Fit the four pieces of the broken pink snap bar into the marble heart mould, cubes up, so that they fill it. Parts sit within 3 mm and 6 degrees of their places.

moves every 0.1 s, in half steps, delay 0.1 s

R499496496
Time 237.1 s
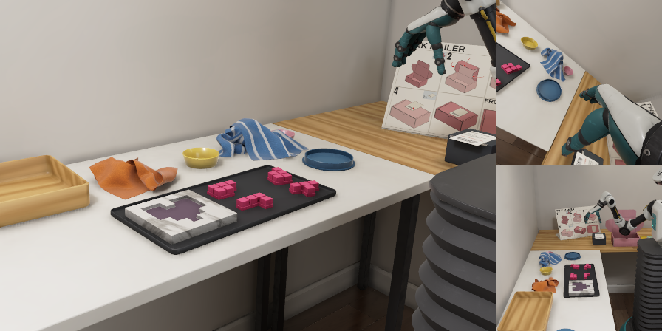C520 R596552578499600500434500575096t515488623i521606624m504606625r487607622l472604602e649569534

B500503502
B501511507
B503523515
B504535522
B505546529
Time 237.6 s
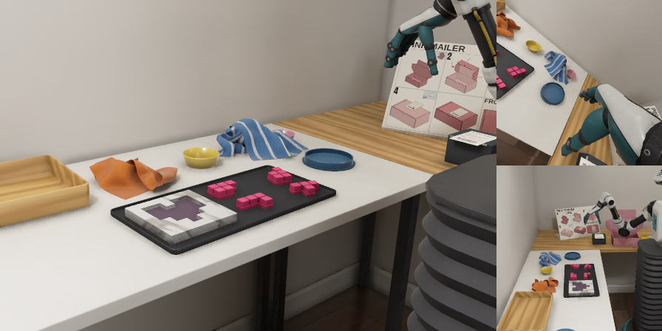C520 R589552575499600500432500573096t515488623i521606624m504606625r487607622l472604602e643570532

B505556535
B505562539
R499496498 B505566541
B506569543
B506569544
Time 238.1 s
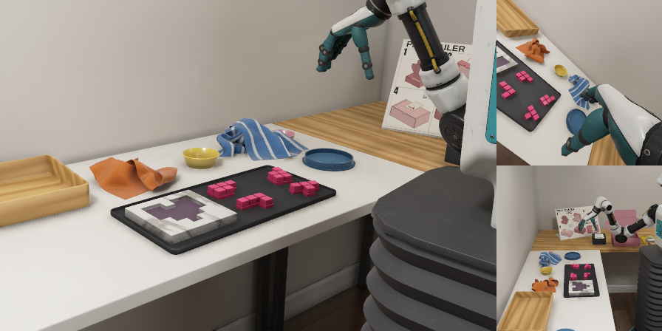C520 R545552551500600500423500563096t515488623i521606624m504606625r487607622l472604602e608570518

B506568543
B505563540
B505557536
B504548531
B504538524
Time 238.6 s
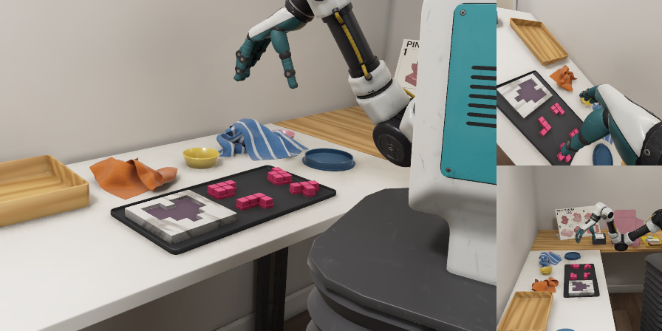C520 R504552519500600500414500552096t515488623i521606624m504606625r487607622l472604602e571569496

B503527517
B501515510
hold
hold
hold
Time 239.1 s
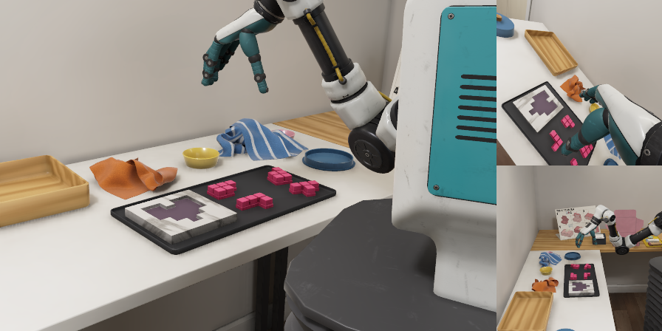C520 R493552509500600500412500548096t515488623i521606624m504606625r487607622l472604602e558569486

hold
hold
hold
hold
hold
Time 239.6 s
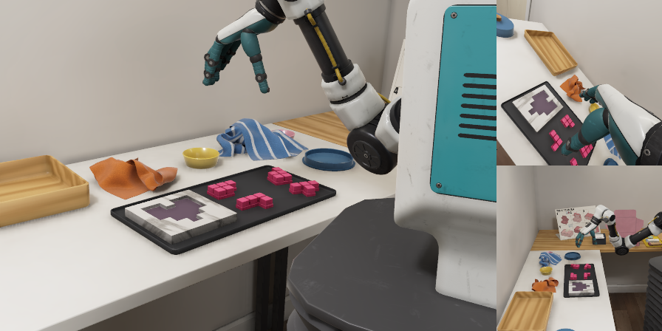C520 R493552509500600500412500548096t515488623i521606624m504606625r487607622l472604602e557569486

hold
hold
R500494496
R500484496e507486501
R500466496e506470499
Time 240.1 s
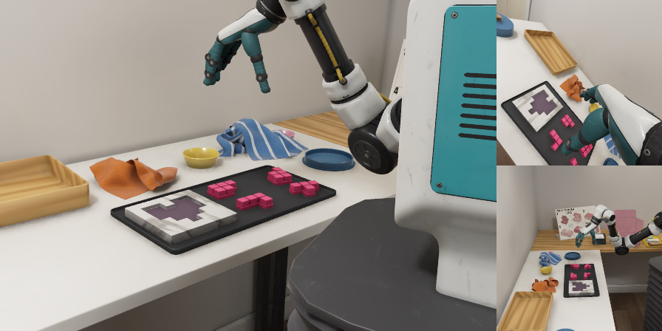C520 R493552509500600500412500548096t515488623i521606624m504606625r487607622l472604602e558569486

R501450497501500502500e506454498
R501450497e505454496
R499458498e506458493
R498474496e506470493
hold
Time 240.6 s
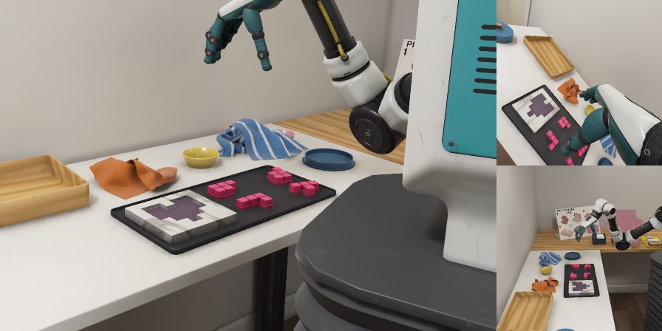C520 R493541509499600500412499548096t515488623i521606624m504606625r487607622l472604602e557560485

hold
R499498498
hold
hold
hold
Ri499500500m500496500
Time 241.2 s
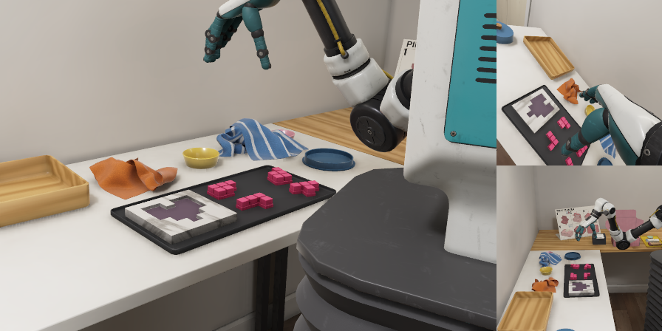C520 R493541509499600500412499548096t515488623i521606624m504606625r487607622l472604602e557559484

Ri497500500m500476497r500484501l500495502
Ri496500500m501449480r500456492l502471507
Ri495500500m502444456r502437465l506442492
Rm502464456r503451448l507441464
Rm501486472r503477456l505465455
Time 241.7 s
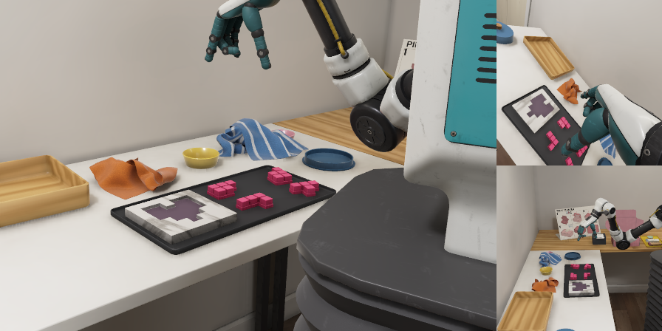C520 R493541509499600500412499548074t515488623i516605624m505549595r488551602l475560605e557559484

Rl501491468
Rm500499495r500500495l500500488
Rr500500496l501500494
hold
Rt500502501i500496501l500501497
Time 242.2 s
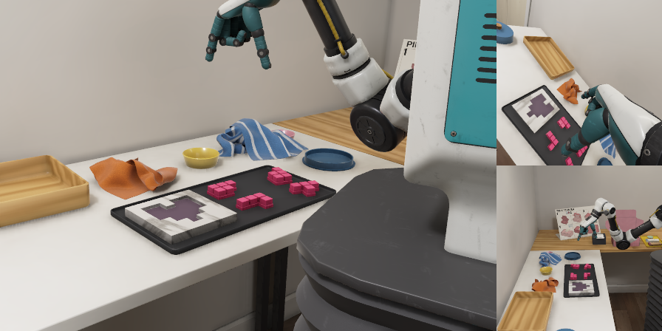C520 R493541509499600500412499548072t515488623i515605624m506544575r490540568l479538562e557559484

R505510511501504497500t500512502i500490502
R512532532500512496500t500512501i500490501
R520556552500518496500t500513501i500493501
R527570567502524495500i500495500
R532576575502526495500t500498500i500494501m500500499
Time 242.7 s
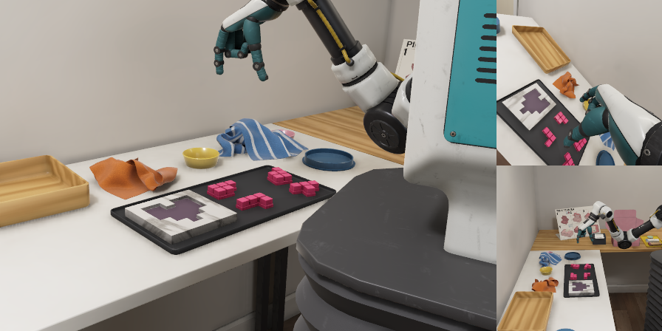C520 R496549517502600500417502555052t515502627i515595625m506544575r490540566l479539560e563559485

R532578575503526497500t500490498i500499500
R535582576503524497500t500499499i500499500
R536584574504524498500t500501499
R537584571504524498500
R539586570504524500500t500503500
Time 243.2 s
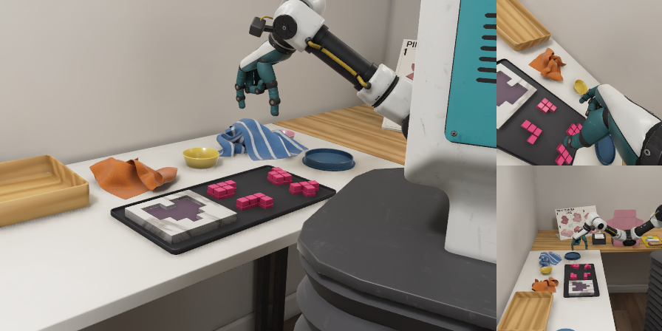C520 R505571537505600500431503572052t515500625i515591626m506544574r490540566l479539560e579560485

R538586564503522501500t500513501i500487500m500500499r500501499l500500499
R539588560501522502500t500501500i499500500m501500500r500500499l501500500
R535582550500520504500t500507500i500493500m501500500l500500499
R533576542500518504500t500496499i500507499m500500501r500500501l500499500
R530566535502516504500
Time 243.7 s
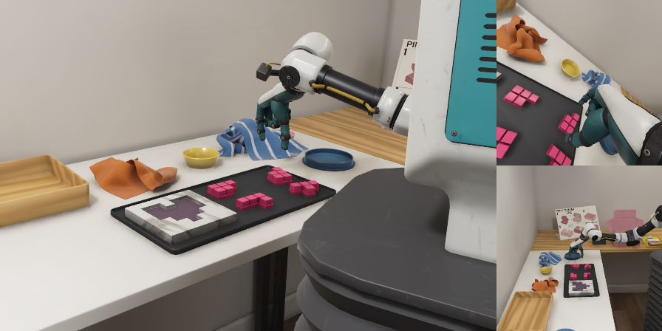C520 R514593553504600499445503584043t515506625i515585626m507544574r491540565l479539559e586562483

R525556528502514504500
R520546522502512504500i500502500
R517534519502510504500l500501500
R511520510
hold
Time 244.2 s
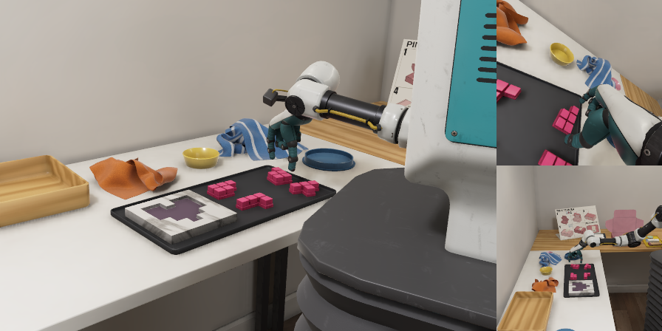C520 R520606560501600499455501589049t515503624i515591625m506544574r491540566l478539559e587564481

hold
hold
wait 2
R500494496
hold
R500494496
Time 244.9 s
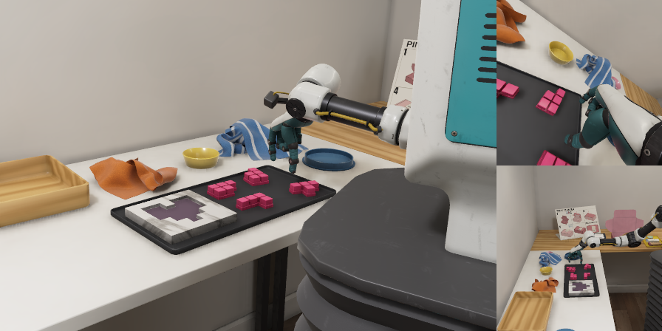C520 R520607560501600500455501589049t515503624i515591625m506544574r490540566l478539559e587564480

hold
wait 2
R486482497500498500500
R470470496
R442478492501494502500
R428498490501492502500
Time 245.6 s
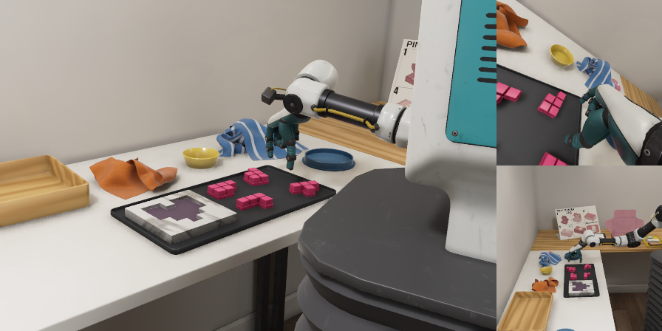C520 R517604560500600500454500589049t515503624i515591625m506544574r490540566l478539559e585564481

R440516491501492502500
R469524494
R492518497
R499506498500500500500
hold
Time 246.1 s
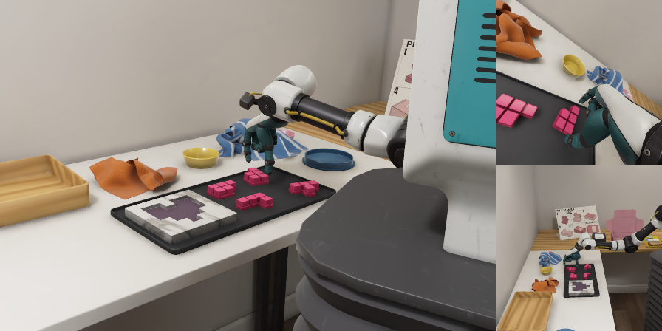C520 R506607558500600500450500587049t515503624i515591625m506544574r490540566l478539559e572568478

hold
hold
R501504497
R503512497502500499500
R502518495
R500516496t500506500i500494500
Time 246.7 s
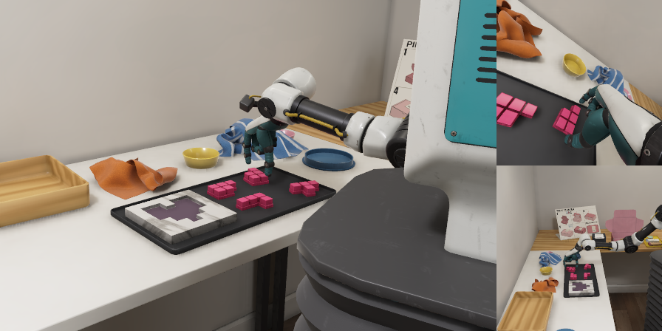C520 R506609559500600500450500587049t515503624i515591625m506544574r490540566l478539559e572568477

R501510497
R500502500i500494500
R501500497t500505500i500494500
Rt500504500i500494500
Rt500503500i500497500
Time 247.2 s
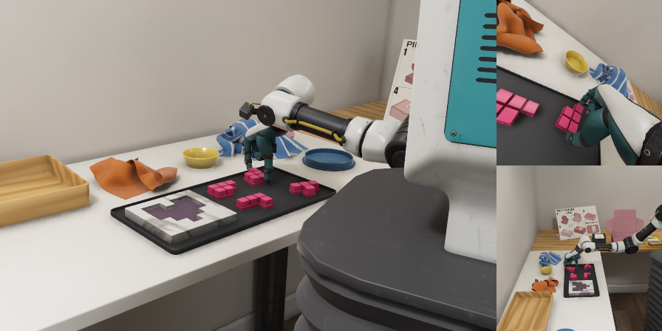C520 R506612559500600500450500587041t515508624i515584625m506544574r490540566l478539559e571569476

R501498497t500509500i501490500m500500498r500500498l501500499
Rt501515499i502484499m500500497r500500497l501500497
Rt501517498i502482498m500500497
Rt501518498i501481498m500500497r500500497
R501490497i501481498m500500497r500500497l500500498
R501474497m500500497l500500498
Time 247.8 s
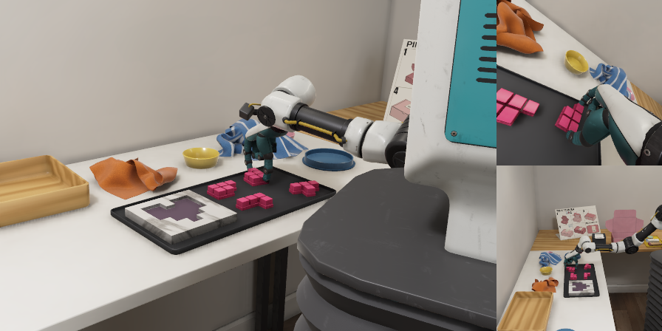C520 R506612558500600500450500587038t515511624i515583625m506544570r491540563l479539557e571569476

R497458493500504500500m500500497r499500497l500501498
R491450484501510502500m500500497r499500497l501501498
R474452459500526500500
R453456427500546500500m500500497r500501497l500501498
R433462400500564500500
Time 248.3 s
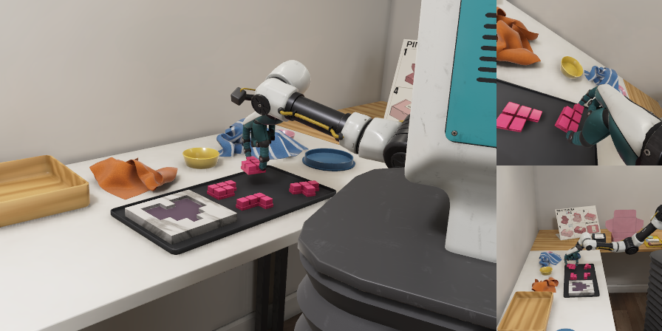C520 R503603553500600500461500592038t515510624i515583625m506544566r490540559l479540553e570570476

R425472386500576500500
R422480384499578498500m500501498r500501499l500501498
R421486382499580498500
R424492385499578498500
R426498384499576498500r500501499
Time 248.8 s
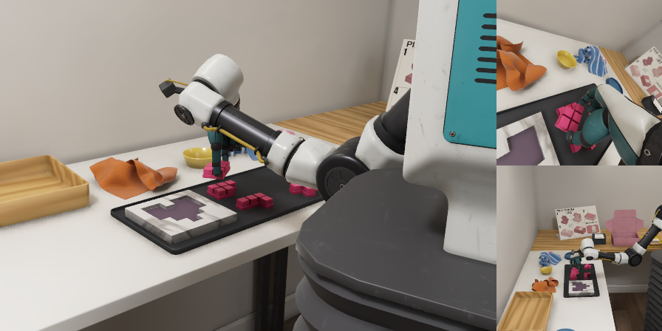C520 R484598526500600500525500597038t515510624i515583625m506545563r490542557l478542551e540574454

R428506389499572498500
R435516400500566500500
R453526427500550500500
R476532458500528500500
R493528483
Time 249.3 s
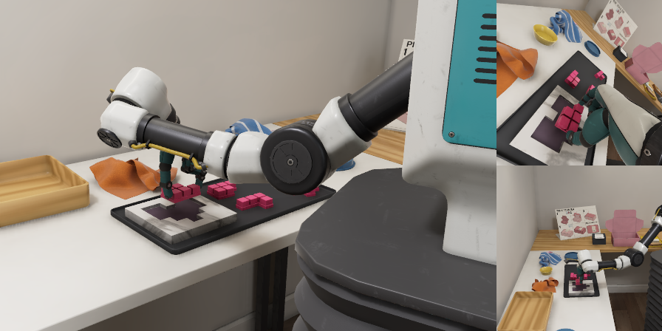C520 R469603503500600500571500570038t515510624i515583625m506545563r490542556l478542550e518563440

hold
hold
hold
hold
R499498498
R497500499
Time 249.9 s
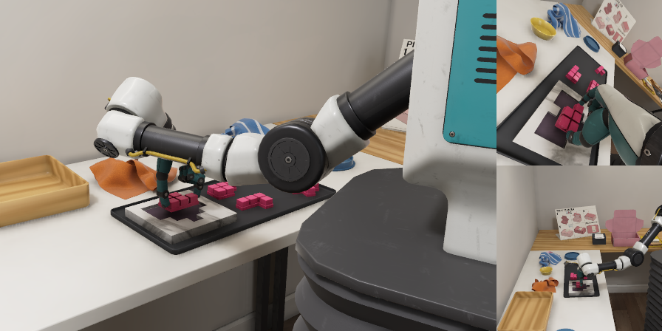C520 R469606502500600500573500569038t515510624i515583625m506545563r490542556l478542550e517563440

R497504499503500501500
R499504498
R500506496
R501506497
R501506497
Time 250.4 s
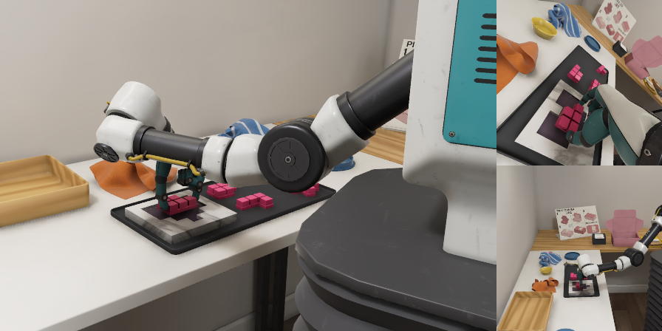C520 R468607502500600501573500569038t515510624i515583625m506545563r490542556l478542550e517562440

R501506497
R501504497
R501502497
hold
hold
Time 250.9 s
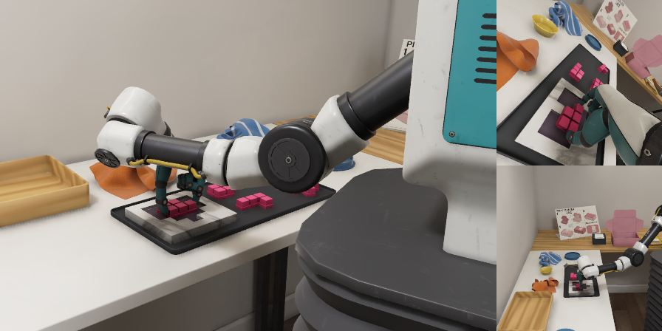C520 R468609502500600501573500569038t515510624i515583625m506545563r490542556l478542550e517563440

Rt500514499i501486499
R499494498t500505500i500495500
Rt500499500i500501500
Rt500497500i500503500
Rt500495500i500505500
Rt500493500i500507500m500499505r500500503l500498504
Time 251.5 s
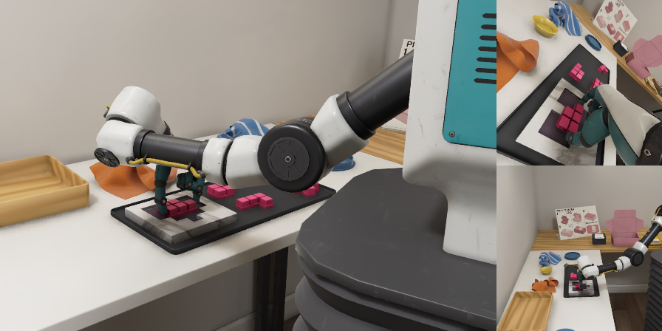C520 R468609502500600501573500569042t515508624i514585625m506545563r490542556l478542550e517562440

Rt500495500m500499506r500499504l500499503
Ri500503500m500501507r500500505l501498506
R501488497m500500506r500499504l500499502
R501474497m500500505r500500504l501498503
R518460507503500501500i501499500m500499504r500500502l501499503
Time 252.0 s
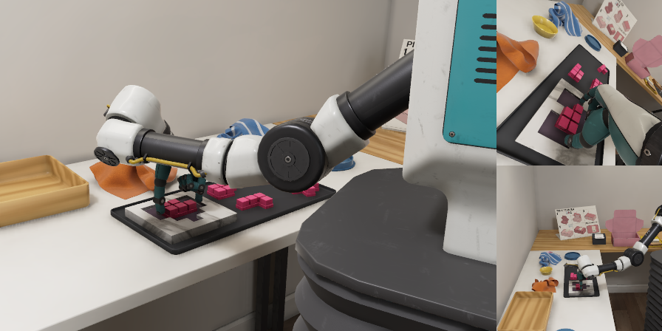C520 R468608502500600501573500569050t515502624i514591625m506544571r490541562l478540556e517562440

R550454524506502504500r500500502
R587462541510506509500r500500502l500500502
R613474556512506512500
R622494561514506512500r500499501l500500501
R619512560514506512500r500499501
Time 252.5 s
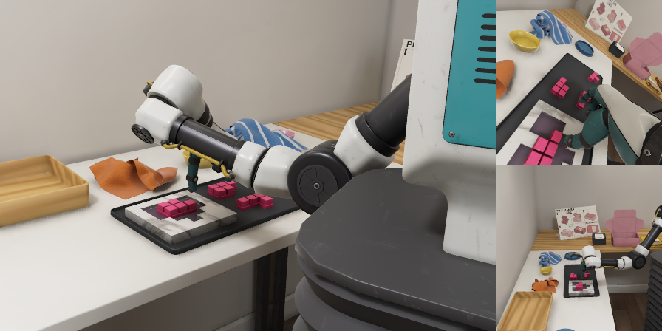C520 R486600512493599508575500566050t515502624i515590625m506544574r490541565l479539559e528572442

R593526543510506509500
R554534525507504506500
R524530509
R507516501502500499500
hold
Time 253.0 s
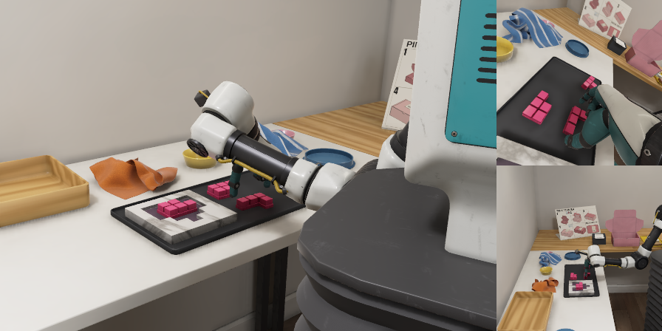C520 R502607520487598515577500564050t515502624i515590625m506544574r490540566l479539559e547581446

hold
hold
R499504498
R499512498
R498518496
R500516496t500505500i500495500
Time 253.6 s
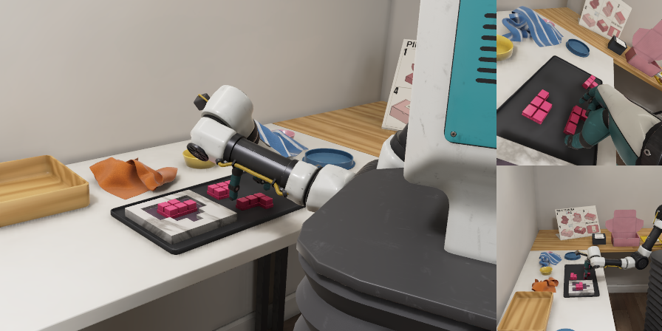C520 R502609521488598515577500564050t515502624i515590625m506544574r490540566l479539559e548581446

R501510497
R501504497t500505500i500495500
Rt500504500i500495500
R501500497t500504500i500495500
Rt500504500i500495500
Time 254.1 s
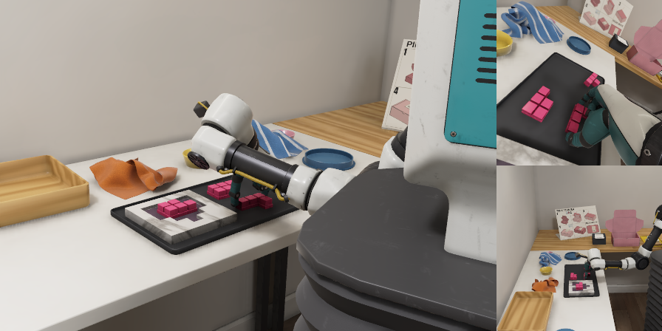C520 R502612520488598515577500564042t515508624i515585625m506544574r490540566l479539559e548581446

Rt500503500i500497500
Rt501509500i501490500m500500498r500500498l500501498
Rt501516499i501484499m500500497r500500497l501500497
Rt501518498i501483498m500500497
R501490497t501519498i501482498m500500497r500500497l501500497
R501476497m500500497r500500497
R497462497500496500500m500500497l500500498
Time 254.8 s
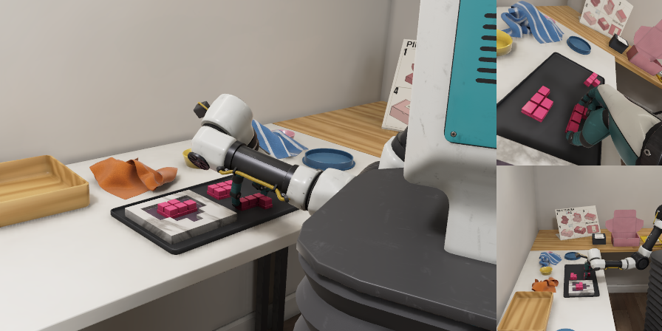C520 R502612520488598515577500564038t515510624i515582625m506544571r491540563l479539556e548581446

R489454494502490499500m500500497r499500497l500500498
R474454485502474499500
R452458475500452500500m500500497r500501497l500501498
R438466468500436500500
R430472465500428500500m500500497r500501498l500501498
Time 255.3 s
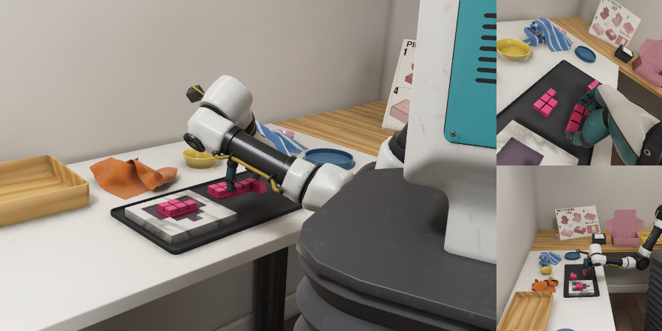C520 R497603518486598513564500577038t515510624i515582625m506544567r490540559l479539553e546581444

R429478465501426502500
R429482465501426502500
R429486465501426502500m500501499r500501499l500501499
R426488464500424500500
R427492466501426502500
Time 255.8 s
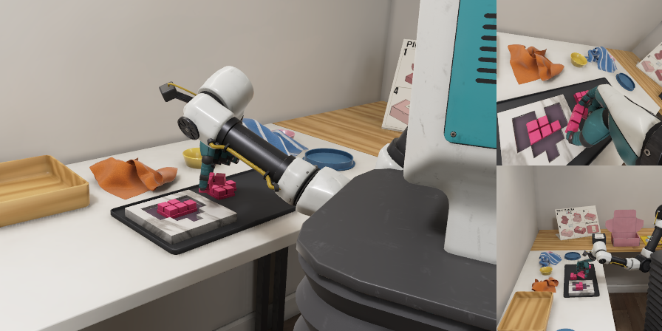C520 R478598509481598501506500600038t515510624i515582625m506544564r490541557l478541551e544582437

R429496465501428502500
R431502466501430502500
R434508468500434500500
R448518475498446501500
R467526484498466501500
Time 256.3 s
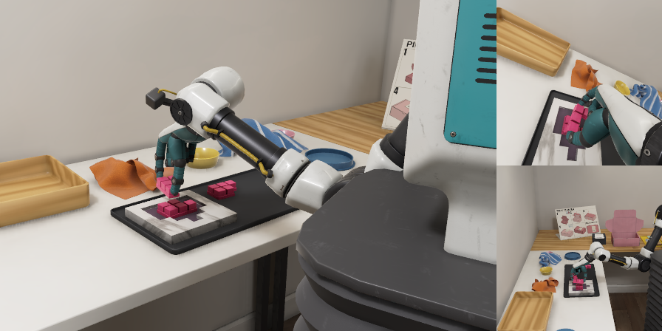C520 R460599501484598491446499584039t515510624i515582625m506545563r490542556l478541551e540580438

R485526491499484503500
hold
hold
R501496497500500500500
hold
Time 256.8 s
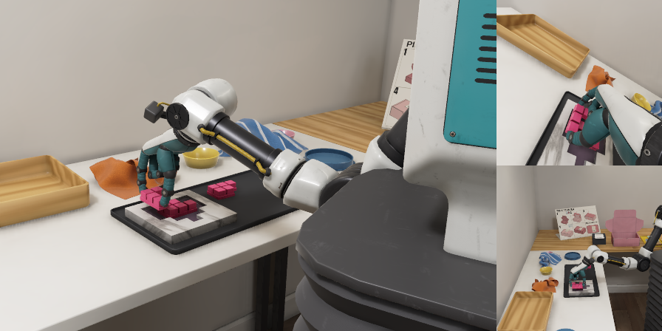C520 R456603499485598488433499575039t515510624i515582625m506545563r490542556l478541551e539579439

hold
R503500497
R503504497500498500500
R503506497
R501506497
R501506497
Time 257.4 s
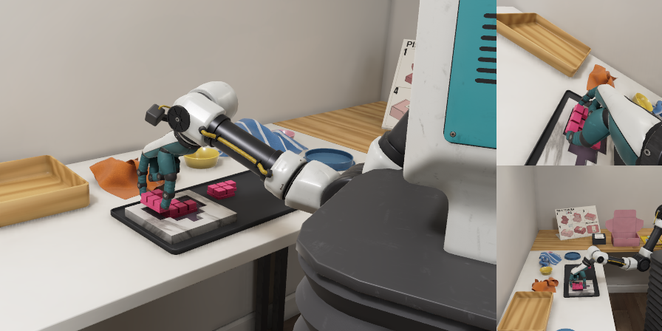C520 R456605499485598487432500574039t515510624i515582625m506545563r490542556l478541551e540579439

R501506497
R501506497
R501508497
R501508497
R501508497
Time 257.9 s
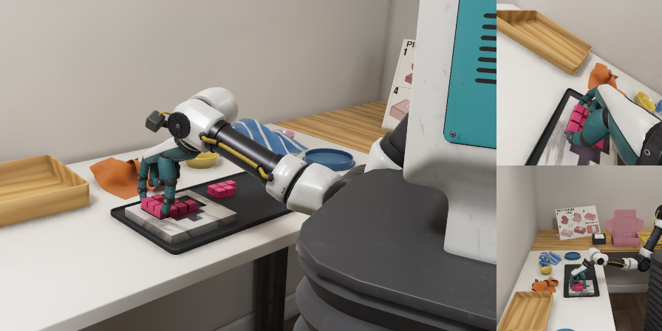C520 R456608498485598487432500574039t515510624i515582625m506545563r490542556l478541551e541580439

R501506497
R501506497
hold
hold
hold
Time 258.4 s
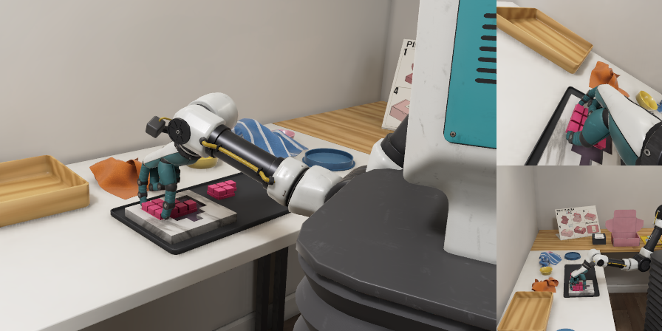C520 R456610498485598487432500574039t515509624i515582625m506545563r490542556l478541551e541580439

Rt500509499i501491499
R501496497t500499500i500499500
Rt500498500i500502500
Rt500496500i500504500
Rt500494500i500508500m500499503r500499502l500499501
Rt500494500m500500506r500497503l500498505
Rt500497500i500504500m500500506r500499506
Rm500500506r500499504
R499488498m500499505r500500503
